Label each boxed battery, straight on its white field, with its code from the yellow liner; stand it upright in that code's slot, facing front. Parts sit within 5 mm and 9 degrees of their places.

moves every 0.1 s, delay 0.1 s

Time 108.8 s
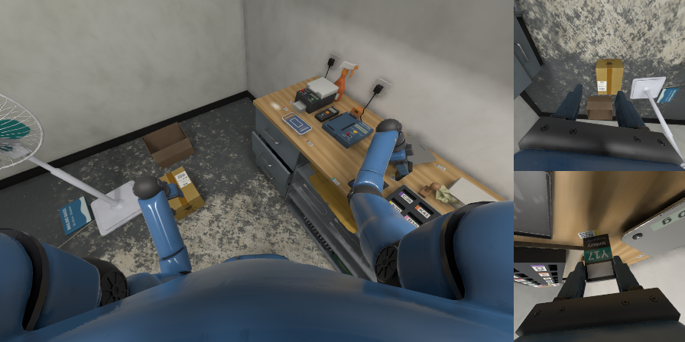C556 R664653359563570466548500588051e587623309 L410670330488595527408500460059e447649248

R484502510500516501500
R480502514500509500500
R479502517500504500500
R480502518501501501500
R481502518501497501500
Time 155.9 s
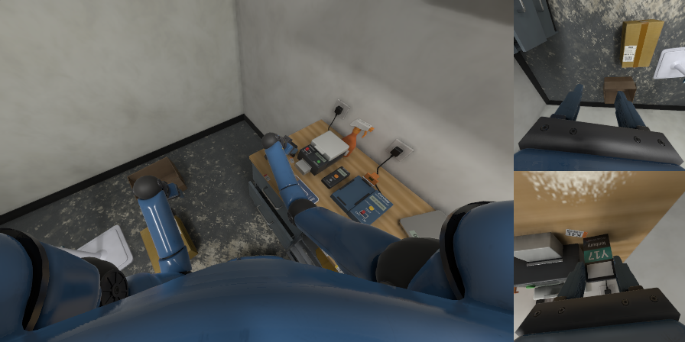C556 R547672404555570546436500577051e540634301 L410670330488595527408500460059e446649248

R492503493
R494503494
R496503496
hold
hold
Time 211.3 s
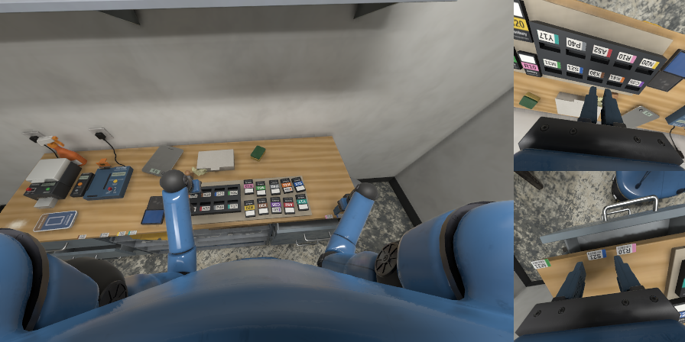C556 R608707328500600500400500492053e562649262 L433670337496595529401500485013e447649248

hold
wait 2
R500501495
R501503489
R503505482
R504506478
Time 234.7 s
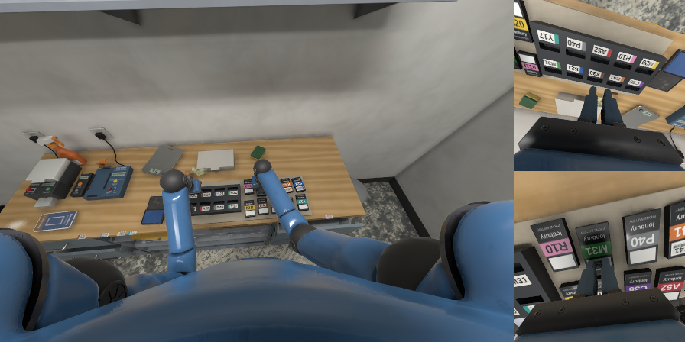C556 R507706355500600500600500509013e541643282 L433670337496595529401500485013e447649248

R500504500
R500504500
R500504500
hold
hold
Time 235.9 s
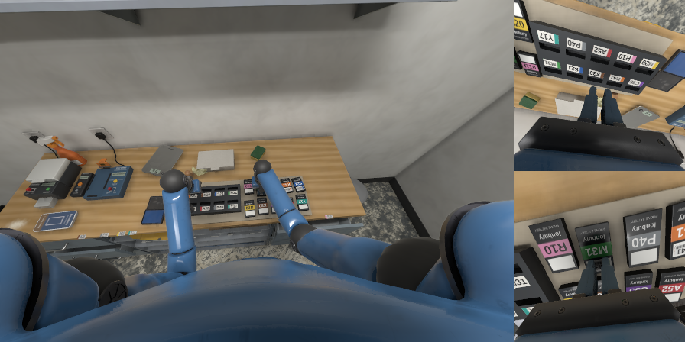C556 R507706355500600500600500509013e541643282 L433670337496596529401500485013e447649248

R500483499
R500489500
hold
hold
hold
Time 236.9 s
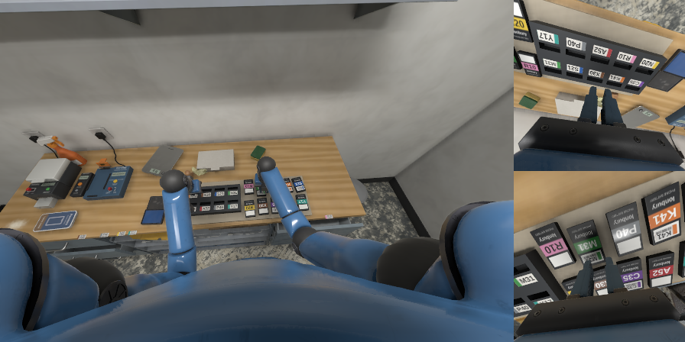C556 R513699353500600500599500490031e544644279 L434670337496595529401500485013e447649248

R538502487500540500500
R539502487500541500500
R539501487500541500500
R539501487499541499500
R539501486499541499500
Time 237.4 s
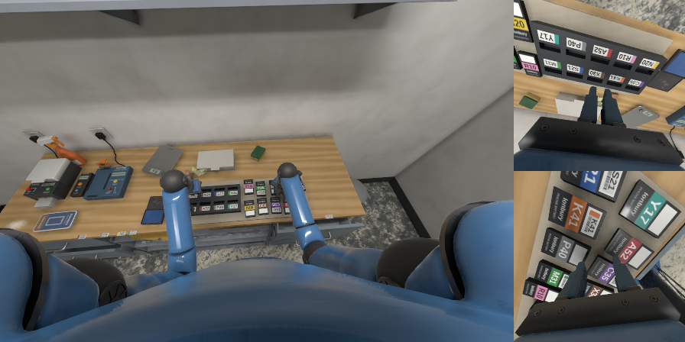C556 R533700346499600500564501423047e551648268 L433670337496595529401500485013e447649248

R538501487500541499500
R538502487500541500500
R539502487500541500500
R539501487500541499500
R539501487500541499500
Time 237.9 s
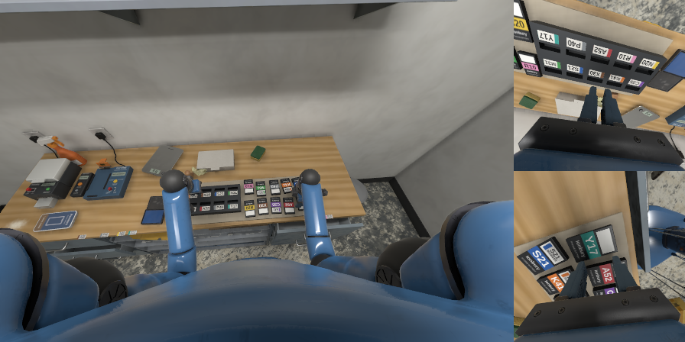C556 R555701339499600500490500400047e555649259 L433670337496595529401500485013e447649248

R538502487499541500500
R538501487499541500500
R539501487500541499500
R539501487500541499500
R538502487500540499500
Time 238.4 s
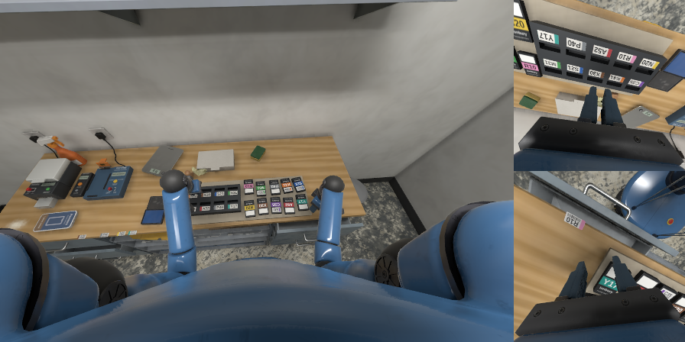C556 R577702332499600500422500437047e556649255 L433670337496595529401500485013e447649248

R534504489499536499500
R528507491499529500500
R516509495500517500500
R504510498
R499506500
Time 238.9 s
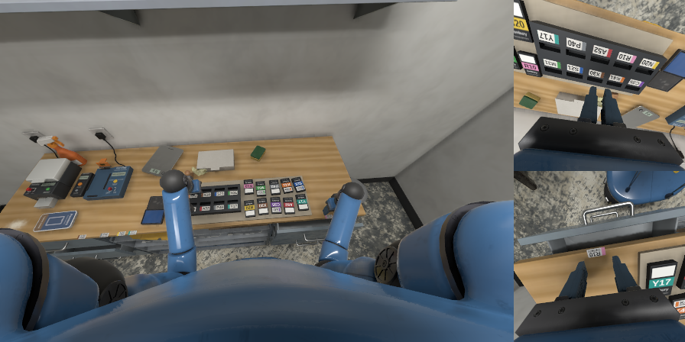C556 R593705327499600500400499491047e557649256 L433670337496595529401500485013e447649248

R499502499
hold
hold
R501501495
R502503488
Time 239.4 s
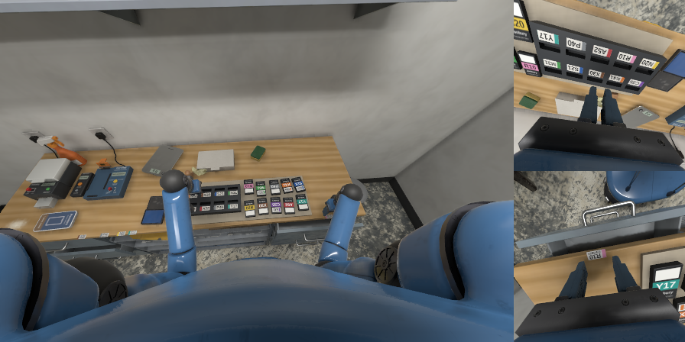C556 R593707327500600500400500492047e557649255 L433670337496595529401500485013e447649248

R503506481
R504508477
R503511484
R501513494
R500510501
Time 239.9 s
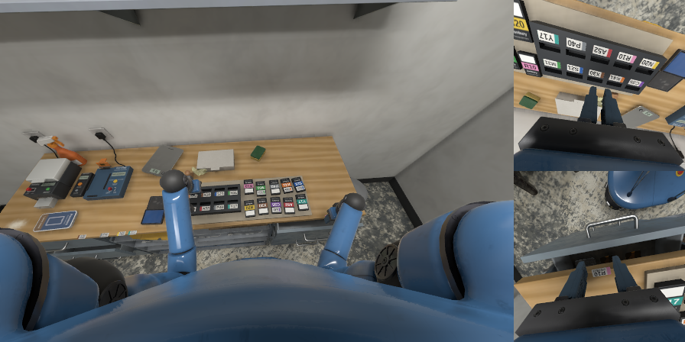C556 R595710318500600500400500492047e553649250 L433670337496595529401500485013e447649248

R500505505
R500501505
R500500503
hold
hold
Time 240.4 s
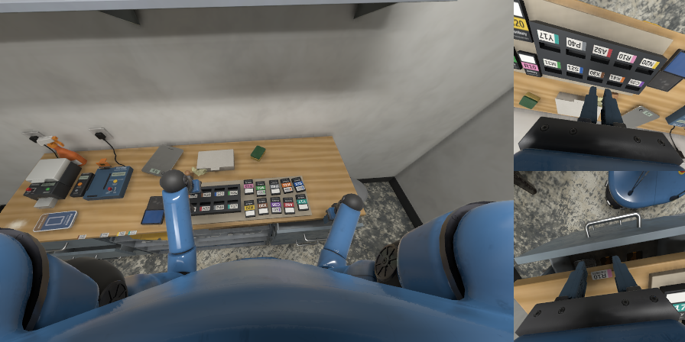C556 R595713319500600500400500492047e554649250 L433670337496596529401500485013e447649248

hold
R500500500500500500496
hold
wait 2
R500500500500500500496
hold
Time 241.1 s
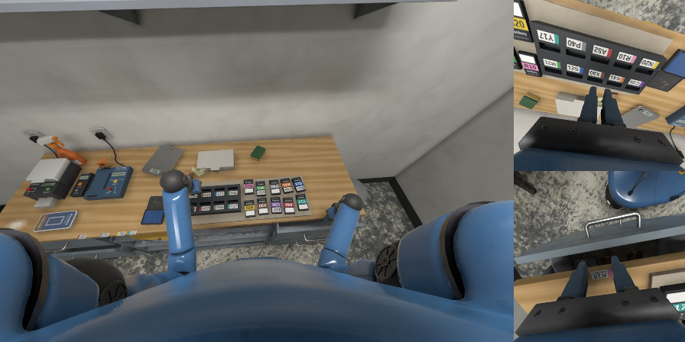C556 R595714319500600500400500492043e554649251 L433670337496595529401500485013e447649248

R500500500500500500496
hold
R500499500500500500496
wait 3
R500498500
R499495500
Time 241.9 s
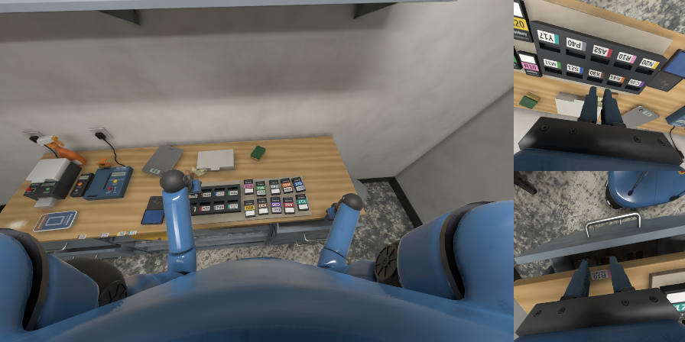C556 R595714319500600500400500492037e554649251 L433670337496595529401500485013e447649248

R499487504
R499481509500500500496
R500483510
R500492506
hold
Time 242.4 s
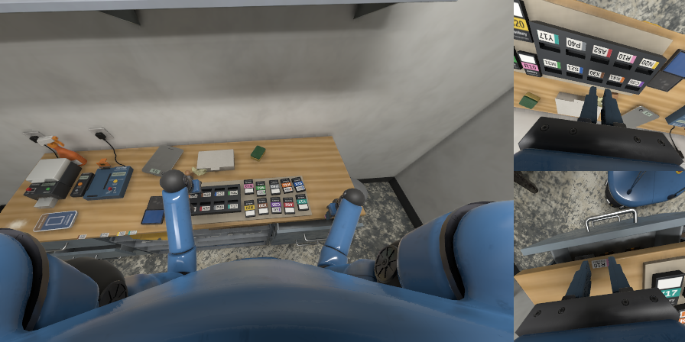C556 R594707322500600500400500492033e555649253 L433670337496595529401500485013e447649248

R500501500500500500496
R500500499
R500499500500500500496
R500499502500500500521
R499500506
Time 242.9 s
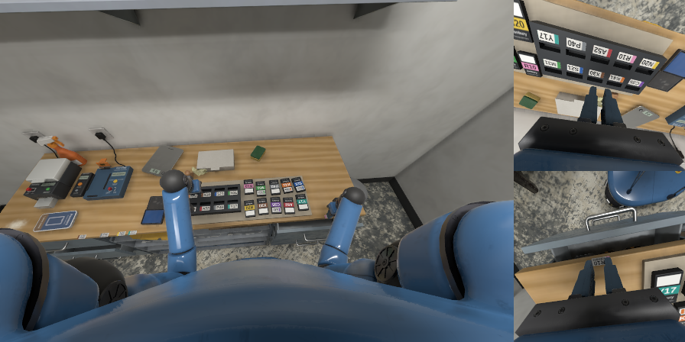C556 R594706323500600500400500492021e555649253 L433670337496595529401500485013e447649248

R499500509
R499500509
R499500507
hold
hold
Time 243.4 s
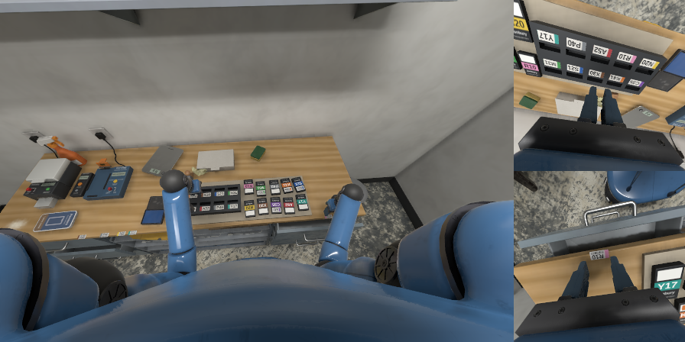C556 R594707327500600500400500492046e557649256 L433670337496595529401500485013e447649248

hold
hold
hold
R501501495
R501503488
R501506480
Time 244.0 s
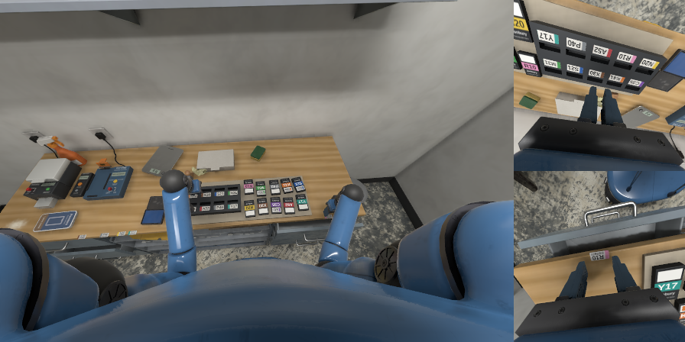C556 R594707325500600500400500492046e556649255 L433670337496596529401500485013e447649248

R501508476
R500511483
R500513493
R500511501
R500506505
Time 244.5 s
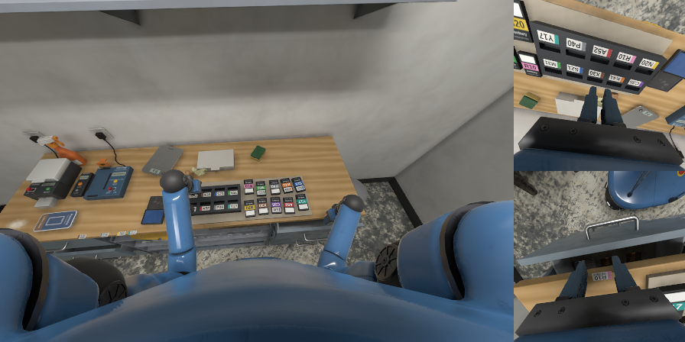C556 R594713318500600500400500492046e553649249 L433670337496595529401500485013e447649249

R500501505
R499500503
R499500501
hold
hold
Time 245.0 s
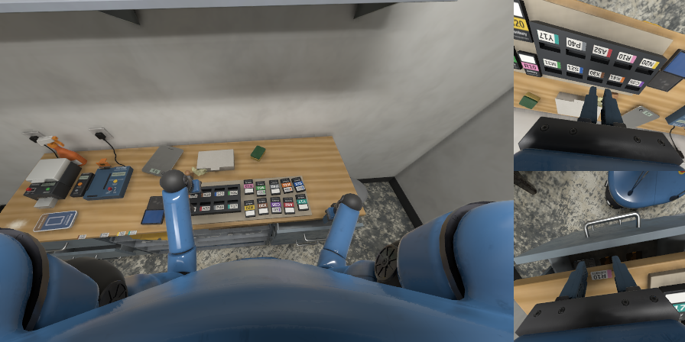C556 R594714319500600500400500492046e554649250 L433670337496595529401500485013e447649248

hold
R500500500500500500496
hold
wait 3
R500499500500500500496
hold
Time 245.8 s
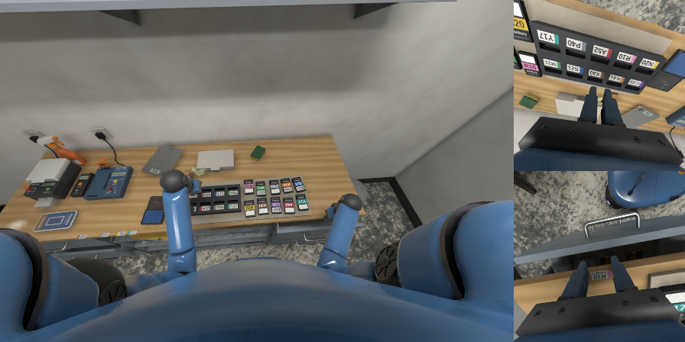C556 R594714319500600500400500492038e554649250 L433670337496595529401500485013e447649248

R500500500500500500496
hold
R500500500500500500496
hold
hold
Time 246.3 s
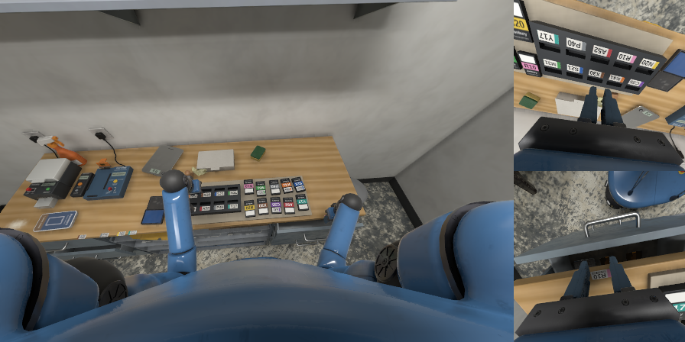C556 R594714319500600500400500492037e554649250 L433670337496595529401500485013e447649248

R500498499
R500495500
R500488504500500500496
R500482509
R499488507500500500496
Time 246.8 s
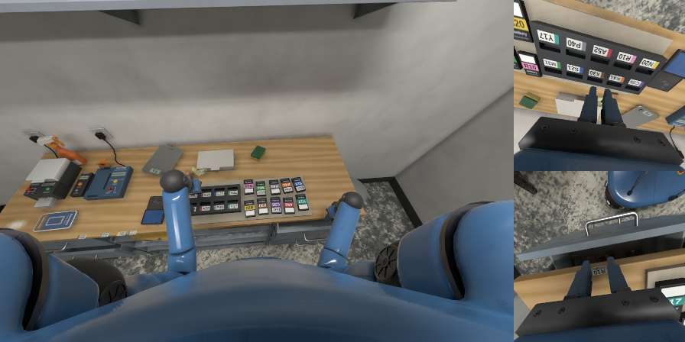C556 R594711320500600500400500492030e554649251 L433670337496595529401500485013e447649248

hold
R500499500500500500496
hold
R500500500500500500496
hold
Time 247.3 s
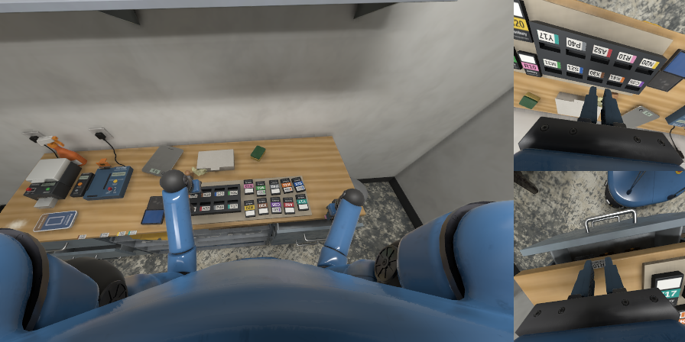C556 R594708322500600500400500492018e555649252 L433670337496595529401500485013e447649248

R500500500500500500496
hold
R500500501500500500533
R499498506
R499497510
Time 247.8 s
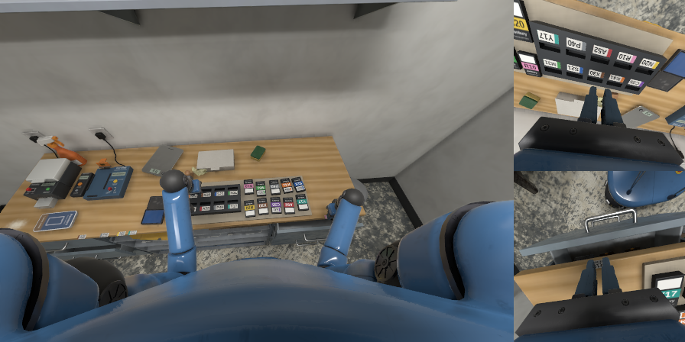C556 R594708322500600500400500492014e555649252 L433670337496595529401500485013e447649248

R499497512
R499498511
R500498506
hold
hold
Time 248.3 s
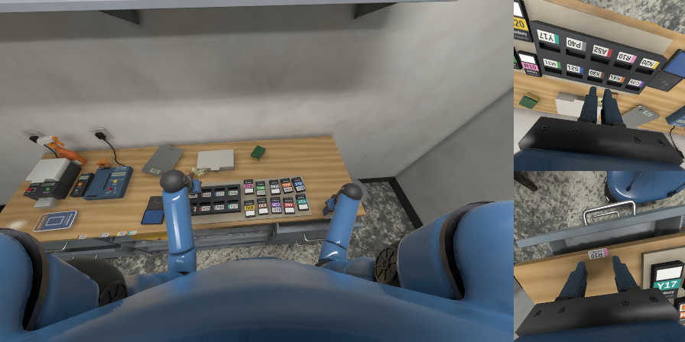C556 R593707327500600500400500492047e557649256 L433670337496596529401500485013e447649248

R500500500
hold
hold
R500500499
R500501494
R501503488
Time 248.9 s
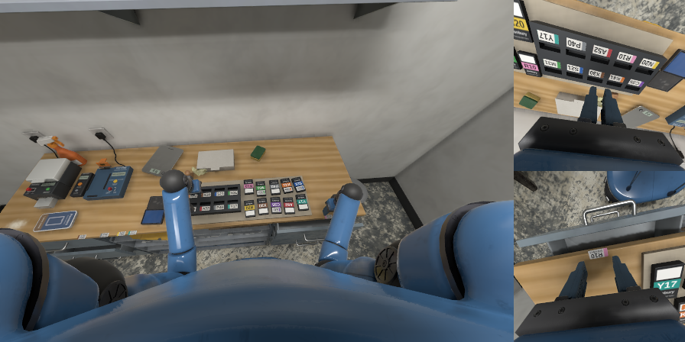C556 R593707327500600500400500492047e557649256 L433670337496595529401500485013e447649248

R502505480
R502508476
R501512483
R500514493
R500510501
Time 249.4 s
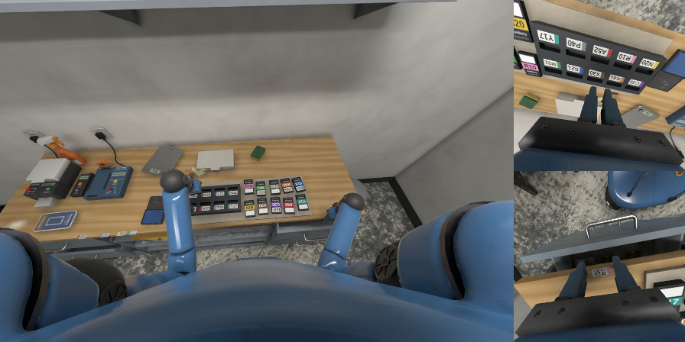C556 R594711318500600500400500492047e553649249 L433670337496595529401500485013e447649249

R500505504
R500501505
R500500504
hold
hold
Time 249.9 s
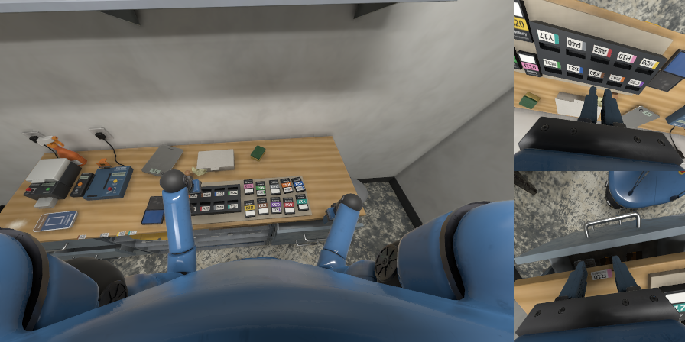C556 R594714319500600500400500492047e554649250 L433670337496596529401500485013e447649248

hold
R500500500500500500496
hold
hold
R500499500500500500496
R499499500500500500496
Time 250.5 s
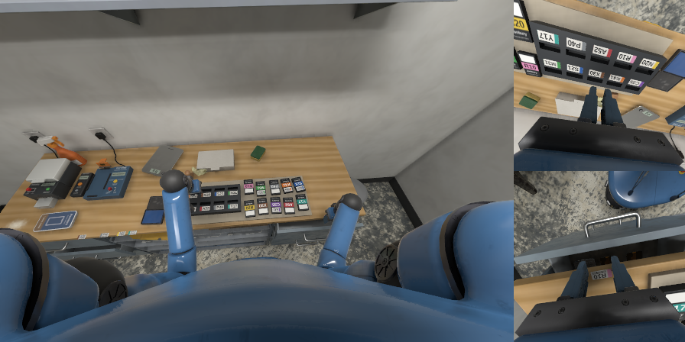C556 R594714319500600500400500492041e554649250 L433670337496595529401500485013e447649248

R500500500500500500496
R500500499500500500496
hold
R500500500500500500496
hold
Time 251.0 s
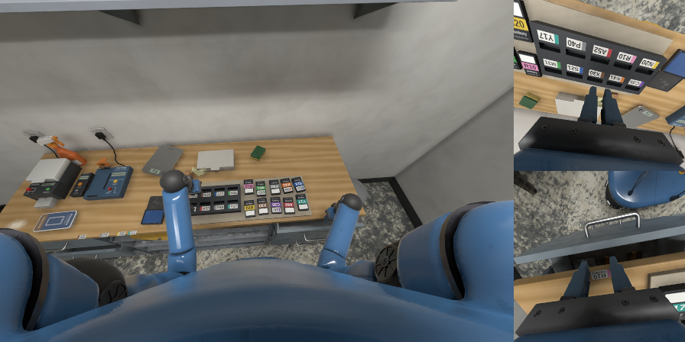C556 R594714319500600500400500492037e554649250 L433670337496595529401500485013e447649248

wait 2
R500498499
R500495500
R499488504
R499482509500500500496
R500488507
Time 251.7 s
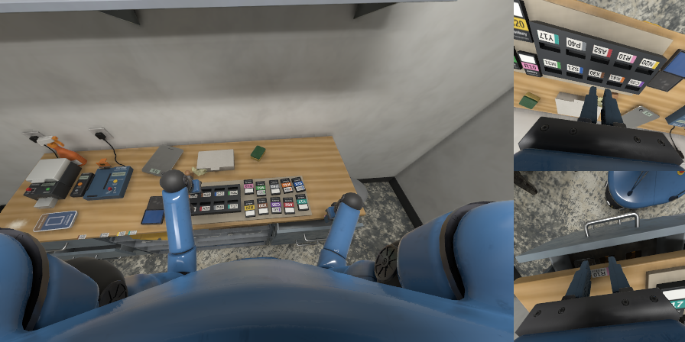C556 R594711320500600500400500491033e554649251 L433670337496595529401500485013e447649248

hold
R500499500500500500496
R500499500
R500500500500500500496
R500500500
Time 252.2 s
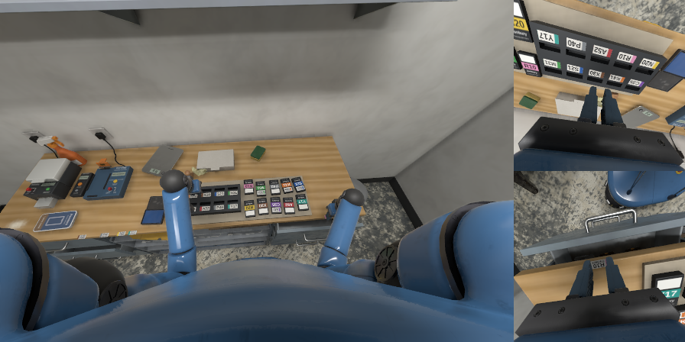C556 R594708322500600500400500492026e555649252 L433670337496595529401500485013e447649248

R500499500500500500496
hold
R500500500500500500496
hold
R500500500500500500496
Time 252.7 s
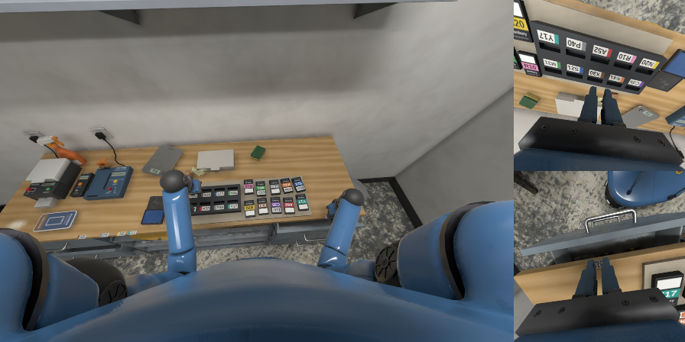C556 R594708322500600500400500492014e555649252 L433670337496595529401500485013e447649248

hold
R500500500500500500497
hold
R500499501500500500540
R499498505500500500540
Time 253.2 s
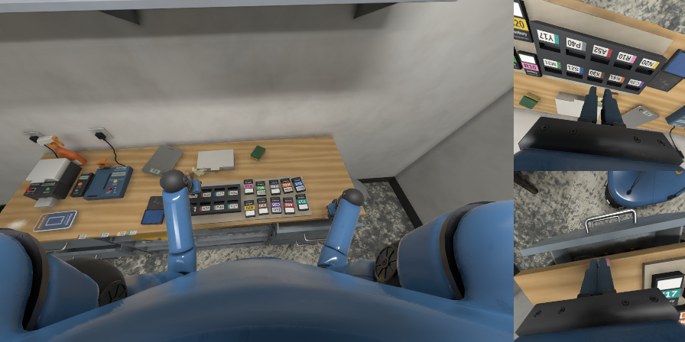C556 R594708322500600500400500492004e555649252 L433670337496595529401500485013e447649248

R499497510500500500540
R499497512500500500540
R499498510500500500540
R500499506500500500527
hold
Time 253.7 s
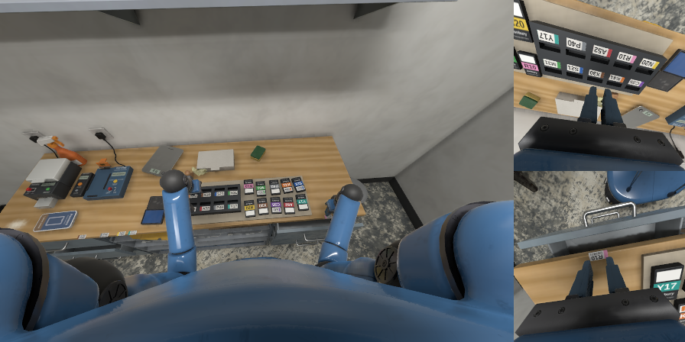C556 R593707326500600500400500492027e557649255 L433670337496595529401500485013e447649248

hold
hold
hold
R500500499
R500501494
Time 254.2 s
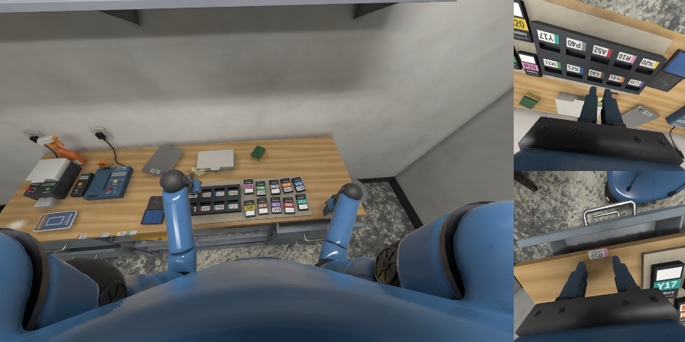C556 R593707327500600500400500492046e557649256 L433670337496595529401500485013e447649248

R501503487
R502506479
R502509476
R501512484
R500514494
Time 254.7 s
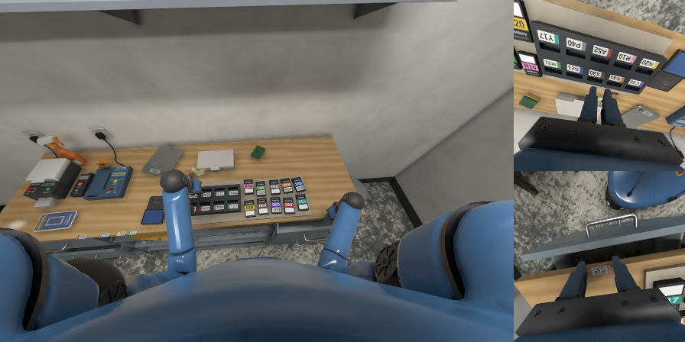C556 R594710318500600500400500492046e554649250 L433670337496595529401500485013e447649249

R500510502
R500505505
R500501505
R499500504
hold
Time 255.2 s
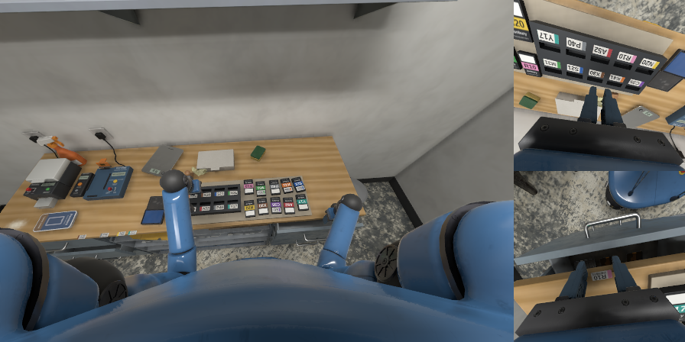C556 R594714319500600500400500492046e554649250 L433670337496596529401500485013e447649248

hold
hold
R500500500501500500495
hold
hold
